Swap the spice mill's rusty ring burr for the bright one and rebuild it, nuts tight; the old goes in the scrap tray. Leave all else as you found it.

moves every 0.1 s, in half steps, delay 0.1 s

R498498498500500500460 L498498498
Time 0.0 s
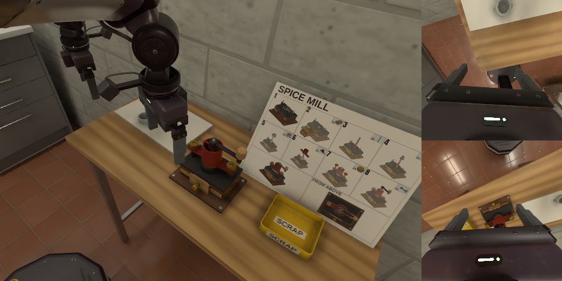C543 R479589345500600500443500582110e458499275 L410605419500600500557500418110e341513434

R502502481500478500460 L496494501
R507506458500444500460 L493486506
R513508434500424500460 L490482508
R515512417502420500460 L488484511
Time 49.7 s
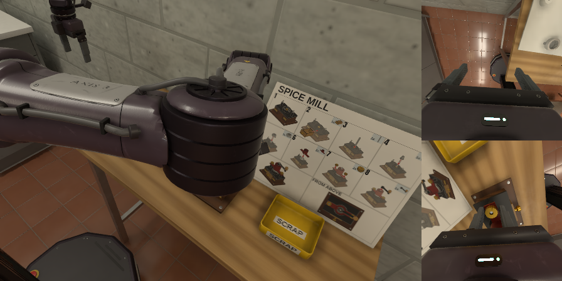C543 R520626361500600500412500453035e499535294 L385601464500600500580500440110e315513447

R498498498500616500500
R498498498500616500500e501502506
R498498498500608500483
R498498500502566500500
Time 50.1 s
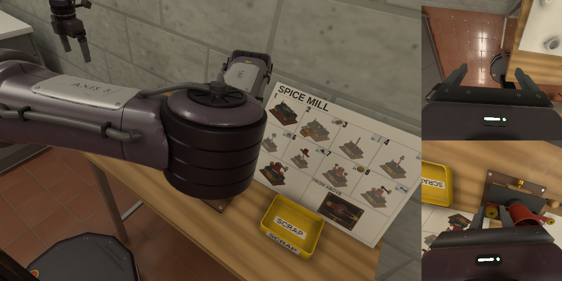C543 R520626361500600500408500538035e499536294 L385601464500600500580500440110e315513447

R498498498502522500500
R498498498
R498498498500500500500
hold
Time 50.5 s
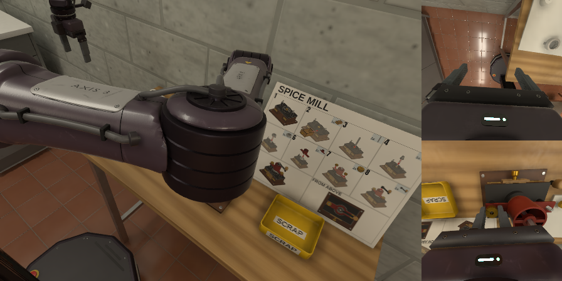C543 R520626362500600501417500555027e499536293 L385601464500600500580500440110e315513447

R498498498500492500500
R498498498500450500500
R498498498500406500500e502492512 Le506500501
R498498498500388500500
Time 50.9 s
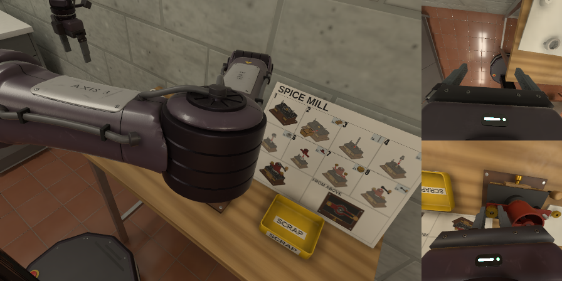C543 R520626361500600501402500521026e499536293 L385601464500600500580500440110e315513447

R498498498500384500500
R498498498500384498500
R498498498500384498500e502492508
R498498498500382498500
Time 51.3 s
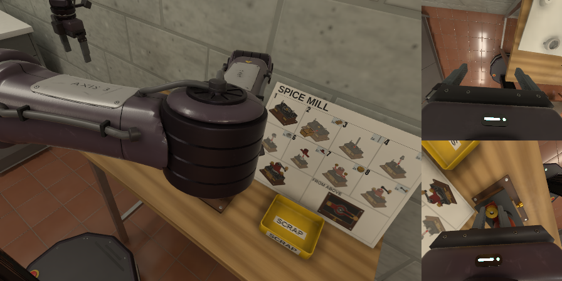C543 R520626362500600501416500446026e499535293 L385601464500600500580500440110e315513447

R498498498500382498500
R496498499500384498500
R496498499500384498500e502490508
R496498499500384500500
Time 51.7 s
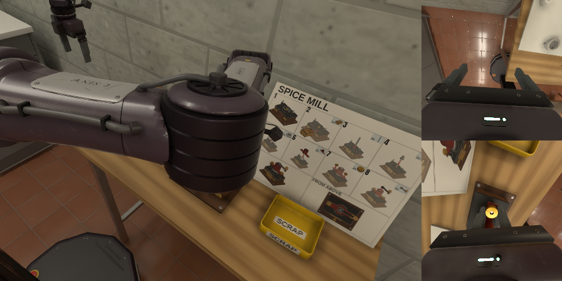C543 R520626362500600500501500400026e499533294 L385601464500600500580500440110e315513447

R495498497500384500500
R495498497500384500500
R495498497500384500500e501490506
R497498497500384500500
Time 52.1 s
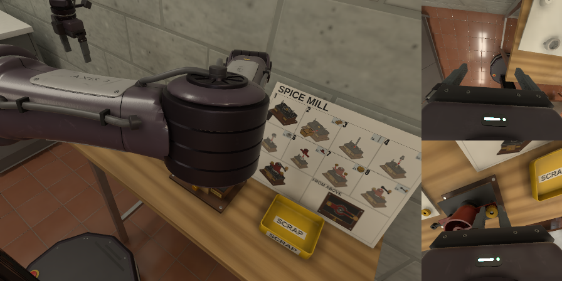C543 R520626362500600500579500438026e499532295 L385601464500600500580500440110e315513447

R497498497500384500500
R497498497500384500500e501490506
R497498497500382500500
R497498497500382500500
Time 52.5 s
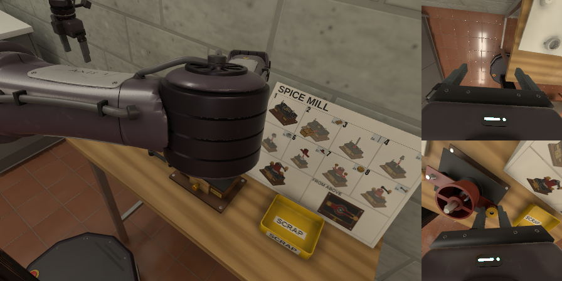C543 R520625362500600500599500512026e499531295 L385601464500600500580500440110e315512447

R497498497500384498500e500486510
R497498497500384498500
R499498496500392500510
R499498496500434500509
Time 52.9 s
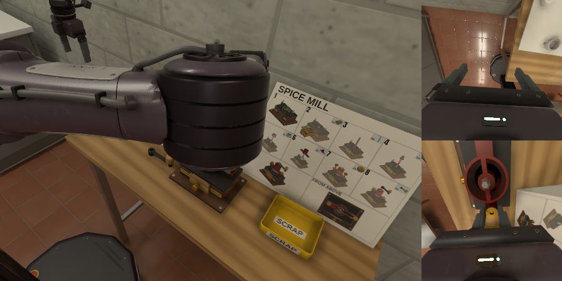C543 R520625362500600500545500589026e499528296 L385601464500600500580500440110e315513447

R499498496500478498500
hold
hold
hold
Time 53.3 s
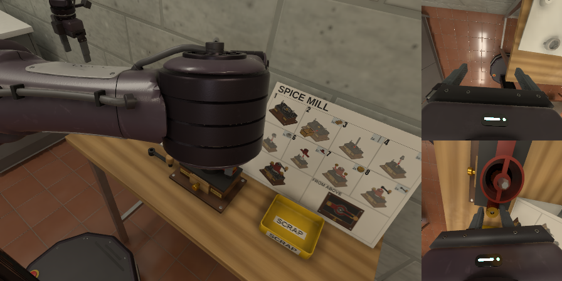C543 R520625361500600500536500593035e499528295 L385601464500600500580500440110e315513447

hold
hold
hold
R498498500
hold
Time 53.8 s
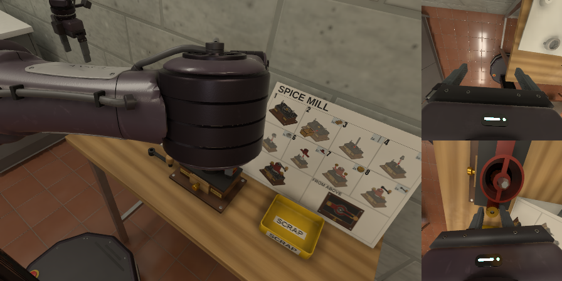C543 R520625361500600500536500593035e499528296 L385601464500600500580500440110e315513447

hold
R498498500500550500500
R498498500500598500500
R498498498500614500500
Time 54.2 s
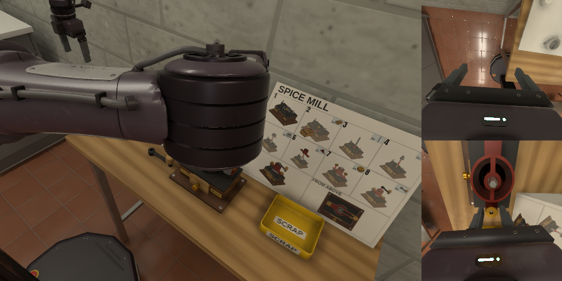C543 R520625362500600500559500581035e499529296 L385601464500600500580500440110e315513447

R495498497502616500500e500504502
R498498498502616500500
R498498498500616500500
R498498498500616500500
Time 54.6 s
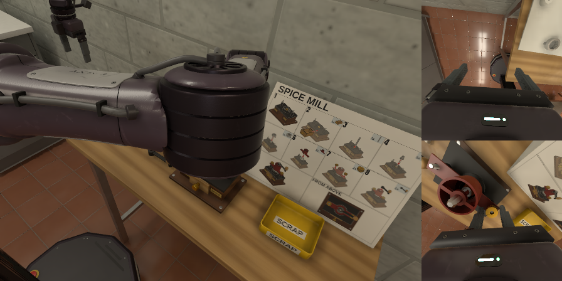C543 R520625362500600500600500494035e499531295 L385601464500600500580500440110e315513447

R498498498500616500500
R498498498500616500500e502500508
R498498498500616500500
R498498498502616500500
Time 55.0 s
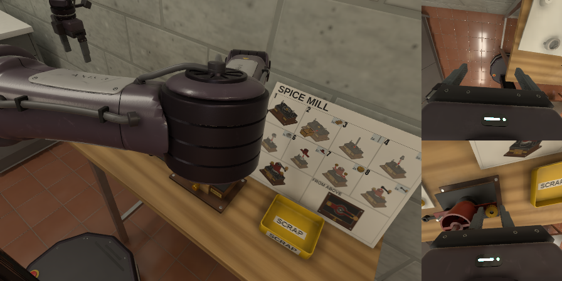C543 R520625362500600500557500418035e499532295 L385601464500600500580500440110e315513447

R498500498500616500500
R498498498500616500500
R498498498500616500500e502502508
R498498498500616500500
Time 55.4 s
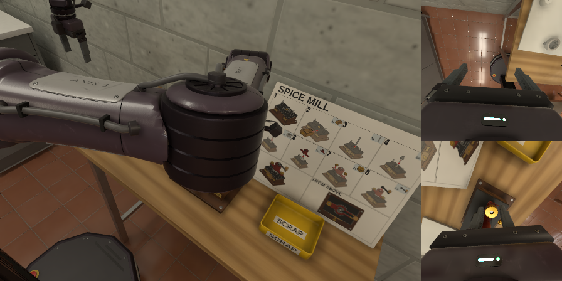C543 R520625362500600500472500404035e499534294 L385601464500600500580500440110e315513447

R498498500500616500500
R498498498500618500500
R498498498500616500500e501500506
R498500498500616500500
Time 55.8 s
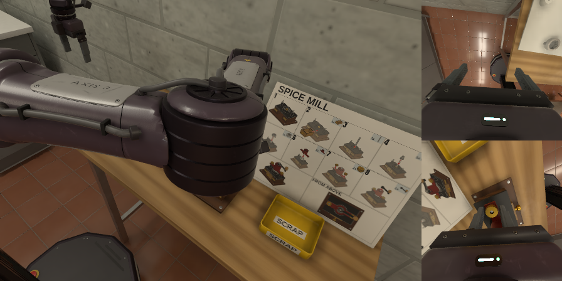C543 R520625362500600500412500452035e499535294 L385601464500600500580500440110e315513447

R498498498500616500500
R498498498500616500500
R498498498502608500483
R498498498502566500500e501498506 Le506498501
